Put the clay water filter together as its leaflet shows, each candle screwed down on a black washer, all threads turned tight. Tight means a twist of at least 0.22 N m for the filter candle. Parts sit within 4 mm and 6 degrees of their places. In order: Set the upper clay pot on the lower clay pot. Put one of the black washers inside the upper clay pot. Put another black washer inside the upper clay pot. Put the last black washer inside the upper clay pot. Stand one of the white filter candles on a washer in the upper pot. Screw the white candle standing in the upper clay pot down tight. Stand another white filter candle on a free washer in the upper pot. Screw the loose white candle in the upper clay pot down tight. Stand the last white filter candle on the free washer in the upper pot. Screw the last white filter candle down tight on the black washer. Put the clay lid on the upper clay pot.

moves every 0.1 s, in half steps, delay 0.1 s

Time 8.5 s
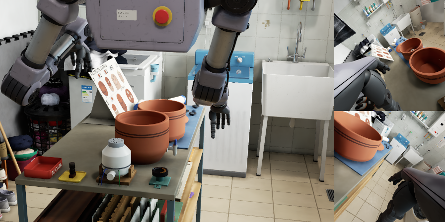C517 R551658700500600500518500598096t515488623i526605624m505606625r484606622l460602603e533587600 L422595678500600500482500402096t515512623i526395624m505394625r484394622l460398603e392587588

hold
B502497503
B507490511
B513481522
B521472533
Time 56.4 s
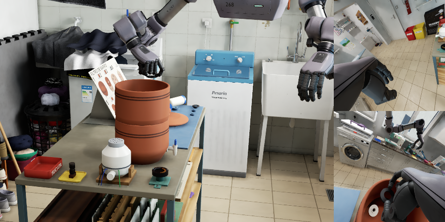C517 R485607711507599512585500447019t516523608i523569610m505544565r488541558l473539552e479576792 L610592599500600500572500570024t515473625i522433626m505433625r487434621l468432609e657584679

R500580497
R500584497
R500584497502498501500
R500586500
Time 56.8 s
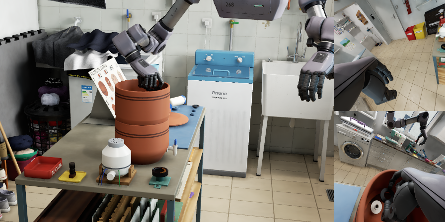C517 R485624710507599512585500447019t516523608i523569610m505544565r488541558l473539552e491586787 L610592599501600500572500570024t515473625i522433626m505433625r487434621l468432609e656584679

R500578500500500500500t500504499i500495498r500501499l500501500
R500568500
R500548500
R500532500
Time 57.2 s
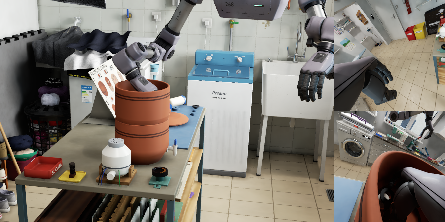C517 R485640710508599513585500448018t515523609i523569610m505544565r488542557l472540552e498590784 L610592599501600500572500570024t515473625i522433626m505433625r487434621l468432609e656584679

R498520499
R498514499t500503499i500496498
R500508500t500501500i500499500
R500504500t500499500i500501500
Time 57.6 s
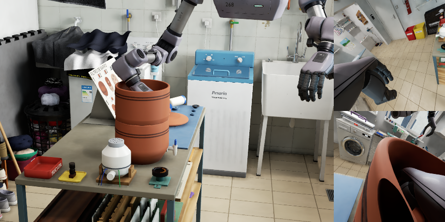C517 R485645710508599513585500447019t515523609i523568610m505544565r488542557l472540552e500591782 L610592599501600500572500570024t515473625i522433626m505433625r487434621l468432609e657584679

R500502500
Rt500499500i500502500
Rt500497500i500504500m500499504r500499504l500499503
Rm500500506r500498506l501498505
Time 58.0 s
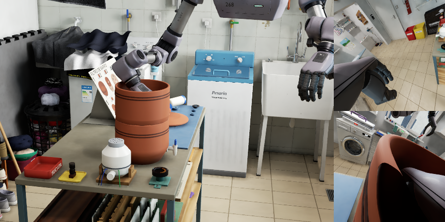C517 R485645710508599512585500448020t515522609i523570610m505544565r488542557l472540552e500591782 L610592599501600500572500570024t515473625i522433626m505433625r487434621l468432609e657584679

Rm500499507r500498506l500498505
Rt501499500m500500505r500499504l500499504
R500496500r500500503
R500482500
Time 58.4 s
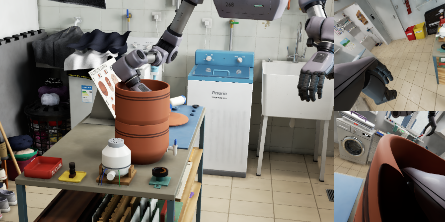C517 R485645710507599512585500447024t515520609i523573610m505543572r489540564l473538558e500591782 L610592599501600500572500570024t515473625i522433626m505433625r487434621l468432609e657584679

R500466500m500500501l500500501
R500446500
R500428500
R500416500
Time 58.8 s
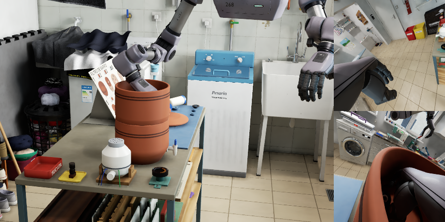C517 R485638710507599512585500448024t516519609i523573610m505544574r489540566l473538559e497590785 L610592599501600500572500570024t515473625i522433626m505433625r487434621l468432609e657584679

R500410500
R500410500
R500412500
R498424499
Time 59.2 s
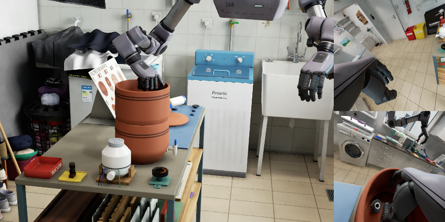C517 R485617710507599512585501448024t516519609i523573610m505544574r489540566l473538559e483580790 L610592599500600500572500570024t515473625i522433626m505433625r487434621l468432609e657584679

R500438500
R500466500
hold
R500500500
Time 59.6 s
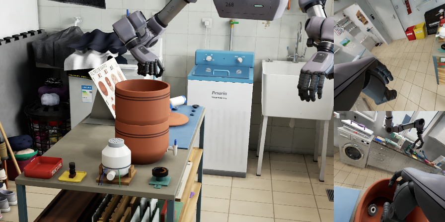C517 R485606710507599513585501448024t516519609i523573610m505544574r489540566l473538559e477575791 L610592599500600500572500570024t515473625i522433626m505433625r487434621l468432609e657584679

R500500500
hold
B500501496
B501503488
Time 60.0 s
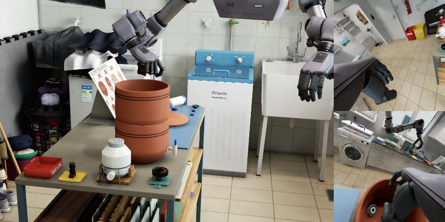C517 R485606710507599512585500447024t516519609i523573610m505544574r489540566l473538559e478575791 L610592599501600500572500570024t515473625i522433626m505433625r487434621l468432609e656584679

B503504480
B504506472
B505508463
B505510456
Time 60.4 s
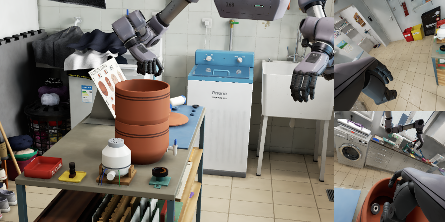C517 R483606715508599512581500442024t516519609i523573610m505544574r489540566l473538559e482575797 L601592596501600500576500565024t515473625i522433626m505433625r487434621l468432609e651584671

B506511449
B507512443
B509514435
B509515431
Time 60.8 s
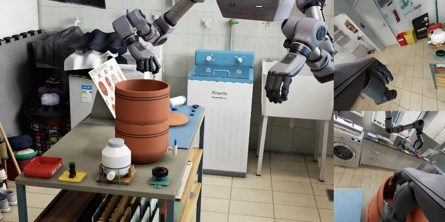C517 R481606726510599511573500431024t516519609i523573610m505544574r489540566l473538559e490575807 L582592592501600500584499554024t515473625i522433626m505433625r487434621l468432609e643584661

B510516427
B510517423
B511518419
B511518416
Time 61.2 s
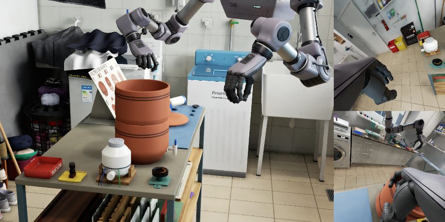C517 R481606745512599508553500415024t516519609i523573610m505544574r489540566l473538559e513575823 L546592591501600500595499531024t515473625i522433626m505433625r487434621l468432609e619584640

B511517418
B511518416
B511518418
B511517418
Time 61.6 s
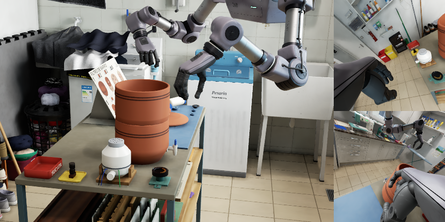C517 R487606764514599504531500405024t516519609i523573610m505544574r489540566l473538559e536575832 L510592599501600500600499507024t515473625i522433626m505433625r487434621l468432609e594584629

B510516422
B510516425
B509516429
B509515433
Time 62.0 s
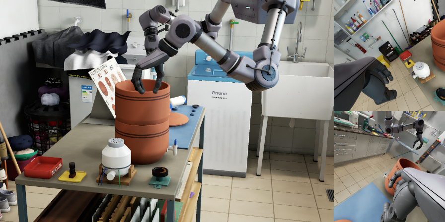C517 R496606781514599501508500400024t516519609i523573610m505544574r489540566l473538559e559575834 L480593614501600499599499483024t515473625i522433626m505433625r487434621l468432609e569584624

B508513438
B507512445
B506510451
B505509457
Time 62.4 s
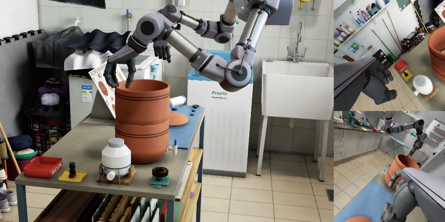C517 R505606791514599499490500401024t516519609i523573610m505544574r489540566l473538559e576575833 L460592630501600499594499466024t515473625i522433626m505433625r487434621l468432609e550584624

B504508465
B503506474
B503504482
B502502490
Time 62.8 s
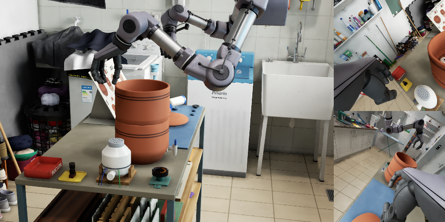C517 R510606796514599497481500402024t516519609i523573610m505544574r489540566l473538559e583575832 L451592639500600499591499458024t515473625i522433626m505433625r487434621l468432609e542584625

hold
hold
hold
hold
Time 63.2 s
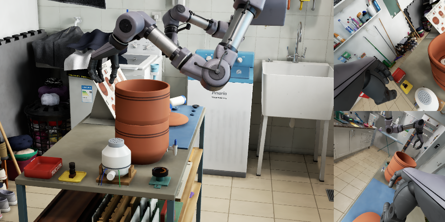C517 R511606797514599497479500402024t516519609i523573610m505544574r489540566l473538559e584575831 L449592641500600499590500456024t515473625i522433626m505433625r487434621l468432609e540584625

R507528521500520500500t500499500i500501500
R516556541500544500500t500498500i500503500
R526572558500564500500
R526576564500574503500t500498500
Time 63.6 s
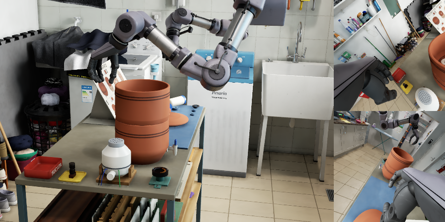C517 R513613802514599494460500409026t516518609i523575610m505544574r489540566l473538559e596565840 L449593641500600500590500456024t515473625i522433626m505433625r487434621l468432609e540584625

R528580571500580503500
R530580575500580503500
R530578575500580503500
R534578577500582500500
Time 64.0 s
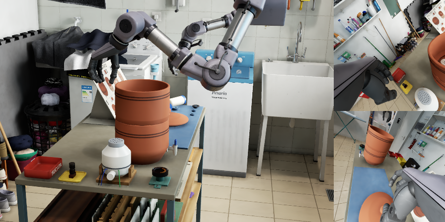C517 R519630817508599488416500445028t516517609i524576610m505544574r489540566l473538560e609549846 L449592641500600500590500456024t515473625i522433626m505433625r487434621l468432609e540584625

R537576580501580498500
R537574582503580500500
R537572582503580500500
R539570584504580498500
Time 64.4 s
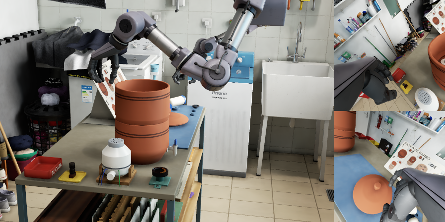C517 R526646834501599485400501502028t516517609i524576610m505544574r489540566l473538560e621559835 L449592641500600500590500456024t515473625i522433626m505433625r487434621l468432609e540584625

R537566585504580498500
R537564585505580497500
R539564586505582497500
R538560588508580496500
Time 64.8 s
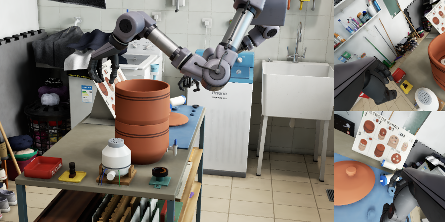C517 R534660853496599488418503557028t516517609i524576610m505544574r489540566l473538560e623571823 L449592641500600500590500456024t515473625i522433626m505433625r487434621l468432609e540584625

R539556589508580496500
R539552589508578496500
R537544580508564496500
R528534565508546496500
